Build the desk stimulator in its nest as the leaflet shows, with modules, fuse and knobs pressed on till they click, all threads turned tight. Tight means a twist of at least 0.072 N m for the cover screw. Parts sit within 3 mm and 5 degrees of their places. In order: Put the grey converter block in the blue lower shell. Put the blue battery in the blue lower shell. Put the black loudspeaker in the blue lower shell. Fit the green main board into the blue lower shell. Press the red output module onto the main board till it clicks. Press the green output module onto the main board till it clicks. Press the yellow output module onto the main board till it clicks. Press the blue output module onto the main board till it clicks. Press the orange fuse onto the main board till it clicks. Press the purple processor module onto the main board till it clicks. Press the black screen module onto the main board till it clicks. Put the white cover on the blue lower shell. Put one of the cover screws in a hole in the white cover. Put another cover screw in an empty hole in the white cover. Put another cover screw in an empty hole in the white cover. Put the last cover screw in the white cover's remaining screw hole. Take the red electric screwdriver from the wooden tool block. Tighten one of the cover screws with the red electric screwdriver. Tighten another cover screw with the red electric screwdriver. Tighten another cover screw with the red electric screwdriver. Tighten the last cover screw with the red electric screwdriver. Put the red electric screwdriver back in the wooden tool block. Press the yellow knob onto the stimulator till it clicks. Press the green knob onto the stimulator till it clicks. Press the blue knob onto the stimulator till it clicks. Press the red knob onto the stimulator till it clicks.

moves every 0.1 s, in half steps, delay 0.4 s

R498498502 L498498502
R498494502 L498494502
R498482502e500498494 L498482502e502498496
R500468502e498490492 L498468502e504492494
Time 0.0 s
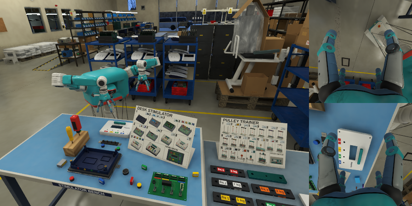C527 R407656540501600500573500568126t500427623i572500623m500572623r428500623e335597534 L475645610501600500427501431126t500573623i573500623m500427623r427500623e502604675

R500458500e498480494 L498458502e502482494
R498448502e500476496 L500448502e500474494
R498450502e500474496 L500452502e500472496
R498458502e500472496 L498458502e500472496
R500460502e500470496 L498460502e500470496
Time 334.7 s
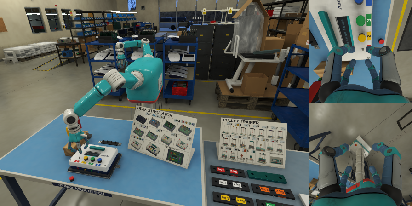C527 R413619713500600500598501480072t500457623i543500623m500543623r457500623e476569748 L393666436500600500545500411038t500526623i526500623m500475623r475500623e446576468

B554496511
B548497510
B537497511
B523497512
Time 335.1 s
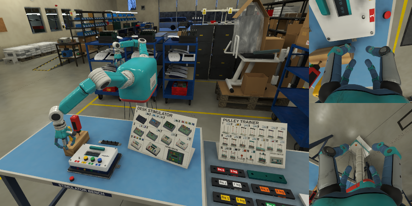C527 R398620721500600500597500476072t500457623i543500623m500543623r457500623e463569752 L369666444500600500542500409038t500526623i526500623m500475623r475500623e424576473

hold
hold
R506496498
hold
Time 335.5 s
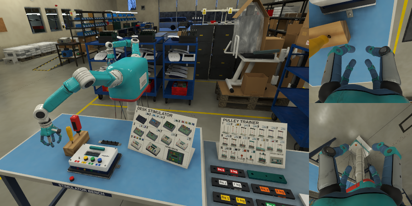C527 R379620726500600500597500475072t500457623i543500623m500543623r457500623e445569757 L347666450500600500541500409038t500526623i526500623m500475623r475500623e403576479

hold
hold
hold
hold
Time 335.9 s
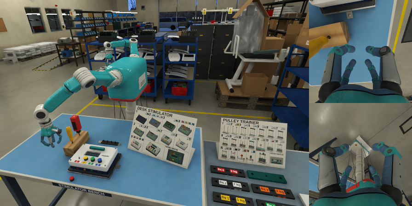C527 R376620725500600500597500477072t500457623i543500623m500543623r457500623e440569758 L349666449500600500543500410038t500526623i526500623m500475623r475500623e403576479

hold
hold
L528498474500496500500 B500500500
L558498443500490500500
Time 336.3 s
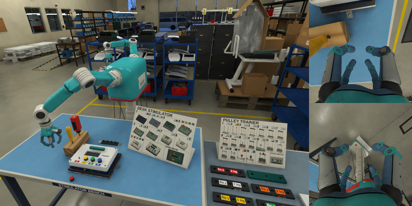C527 R375620725500600500597500477072t500457623i543500623m500543623r457500623e440569758 L349666449500600500543500410038t500526623i526500623m500475623r475500623e404576479

L579500421500484500500
L590508409500480500500
L592528408500478500500
L585552415498478500500
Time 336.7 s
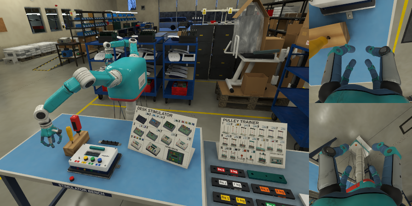C527 R375620726500600500597500477072t500457623i543500623m500543623r457500623e440569758 L351666447500600500544500410038t500526623i526500623m500475623r475500623e404576479

L573574428498478500500
L556584443500480500500
L538574462500486500500
L528556476498492500500
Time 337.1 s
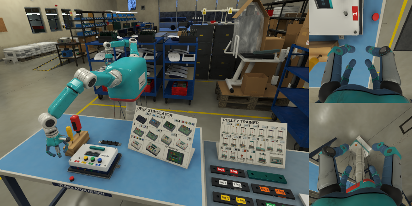C527 R375620726500600500597500477072t500457623i543500623m500543623r457500623e440569758 L370669428500600501556500417038t500526623i526500623m500475623r475500623e405578478

L515530487
L506510494
hold
hold
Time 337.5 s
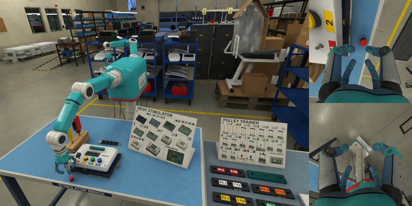C527 R375620725500600500597500477072t500457623i543500623m500543623r457500623e440569758 L382686415500600501567500426038t500526623i526500623m500475623r475500623e399595475

L500518502m500501500r501500500
L502536500m500500501r500500501
L502538500m500500501r500500501
L500528500500500502500i500500501m500499500r499500500
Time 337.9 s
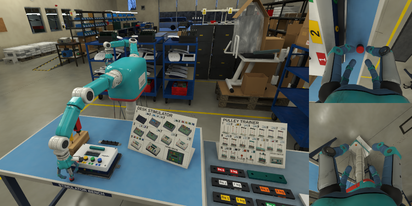C527 R375620725500600500597500477072t500457623i543500623m500543623r457500623e440569758 L384690413500600500568500427038t500526623i526500623m500475623r475500623e398601475

L500516502m500500499r500500499
L500504500
Li499500500
L502500500
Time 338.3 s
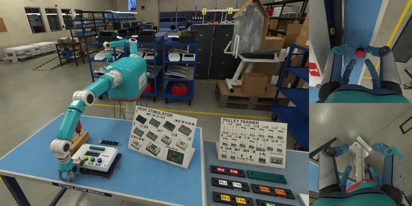C527 R375620725500600500597500477072t500457623i543500623m500543623r457500623e440569758 L384696413500600500568500427038t500526623i526500623m500475624r475500624e398607475

hold
hold
Lt500496500i495500499m500503500r503500500
Lt500489500i489500499m500511500r511500500
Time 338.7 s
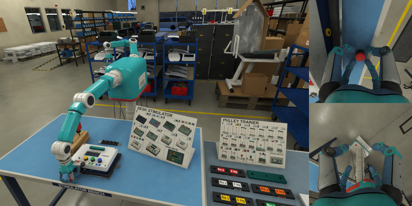C527 R375620725500600500597500477072t500457623i543500623m500543623r457500623e440569758 L384698413500600500568500427038t500526623i526500624m500475623r475500623e398609475

Lt500492497i487500495m500511496r512500496
Lt500498500i498500500m500501500r502500500
Lt500497501i497500501m500503501r504500501
Lt500491497i488500495m500512495r513500494
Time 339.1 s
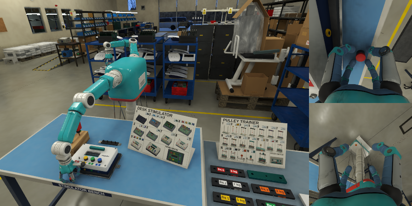C527 R375620725500600500597500477072t500457623i543500623m500543623r457500623e440569758 L384699414500600500568500427037t500525623i525500623m500475623r475500623e398609475

Lt500478486i470500479m500531479r531500478
Lt500470476i460500462m500540463r540500462
Lt500473479i463500466m500537468r537500467
Lt500473478i462500464m500537466r538500465
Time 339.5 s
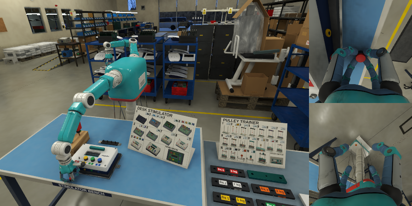C527 R375620725500600500597500477072t500457623i543500623m500543623r457500623e440569758 L384699414500600500568500427024t500518623i517500622m500481622r482500623e398609475

L500492500t500473478m500538466
L500470500m500538465
L500440500500502500500
L502412502500508500500
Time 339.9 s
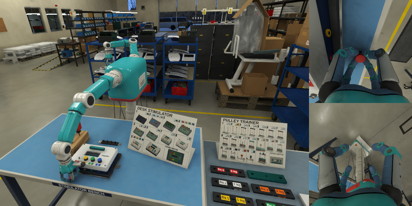C527 R375620725500600500597500477072t500457623i543500623m500543623r457500623e440569758 L384699414500600500568500427016t500514621i514500621m500485621r486500621e398609475

L503396508500514500500
L510398531500516500500
L517414555502516500500
L522450573502516500500e551406525
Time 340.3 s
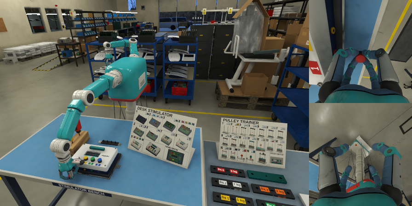C527 R375620725500600500597500477072t500457623i543500623m500543623r457500623e440569758 L384692414500600500568500427015t500514621i514500621m500485621r486500621e398602474

L523484578500512498500e545432523
L518508565502508500500
L511516545502504500500
L507518522
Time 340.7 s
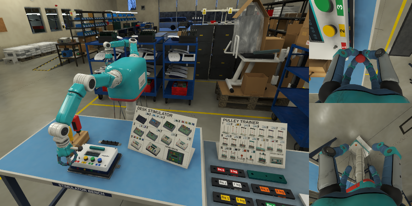C527 R375620725500600500597500477072t500457623i543500623m500543623r457500623e440569758 L386672420499600500559500419015t500514621i514500621m500485621r486500621e405579477

L502516506
L500512502
hold
L502500500
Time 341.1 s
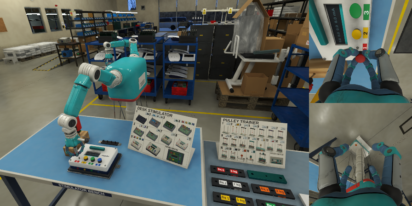C527 R375620725500600500597500477072t500457623i543500623m500543623r457500623e440569758 L390672434500600500553500415015t500514621i514500621m500485621r486500621e412568481

hold
hold
hold
L502498500502500502500
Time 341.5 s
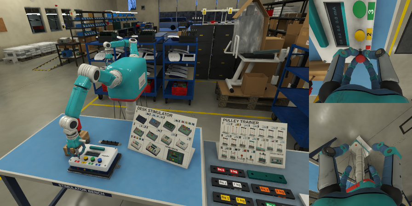C527 R375620725500600500597500477072t500457623i543500623m500543623r457500623e440569758 L390675435500600500553500415015t500514621i514500621m500485621r486500621e411570480

L504500500504500504500
L504502500
L502504500
L500506500
L498506500
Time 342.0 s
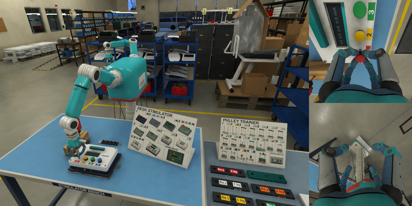C527 R375620725500600500597500477072t500457623i543500623m500543623r457500623e440569758 L391675435499600501554502416015t500514621i514500621m500485621r486500621e411570480

L498508500
L500508500
L502508500
L502508500
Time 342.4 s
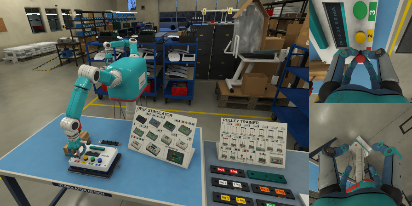C527 R375620725500600500597500477072t500457623i543500623m500543623r457500623e440569758 L391676435498600502554503416015t500514621i514500621m500485621r486500621e411571480

L502508500
L502508500
L502508500
L500508500
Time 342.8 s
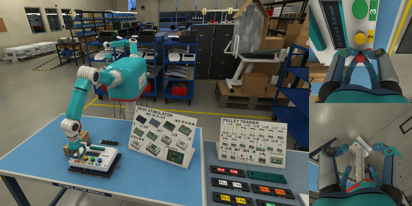C527 R375620725500600500597500477072t500457623i543500623m500543623r457500623e440569758 L391678435498600502553503416015t500514621i514500621m500485621r486500621e410572479

L500512500
L500516500t500474480
L500520500
L500522500
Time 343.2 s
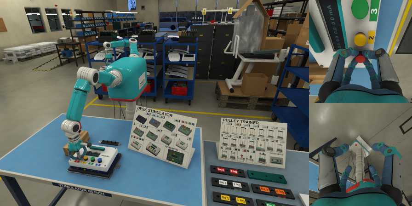C527 R375620726500600500597500477072t500457623i543500623m500543623r457500623e440569758 L391680435498600502554503416015t500514621i514500621m500485621r485500621e410573479

L500500496t500473479r538500465
L500500498
hold
hold
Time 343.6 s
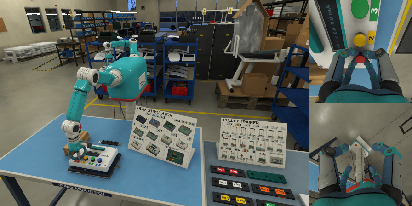C527 R375620726500600500597500477072t500457623i543500623m500543623r457500623e440569758 L391681435498600501554502416015t500513620i514500620m500485621r486500621e409574479

hold
hold
L500500498
hold
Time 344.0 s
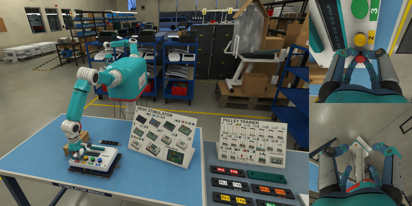C527 R375620726500600500597500477072t500457623i543500623m500543623r457500623e440569758 L391680435498600502554503416015t500514621i514500620m500485621r486500621e409574479

hold
hold
L500498498
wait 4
L500498500
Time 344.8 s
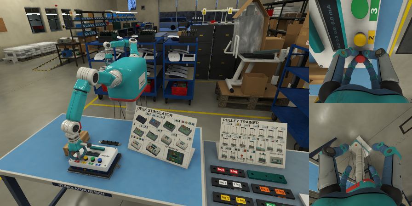C527 R375620726500600500597500477072t500457623i543500623m500543623r457500623e440569758 L391680435498600502554503416015t500514621i514500620m500485621r486500621e409574479

hold
hold
hold
Lt500482489i474500482m500527482r527500482
